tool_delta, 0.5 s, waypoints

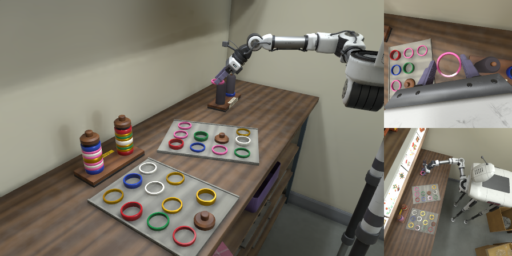R 128 402 1228, -63 77 8, 13 1 99, 59. Base. Camera 588, 1 47 88, 100 -3 0

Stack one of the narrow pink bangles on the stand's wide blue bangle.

R472661466495500506496 B500500500
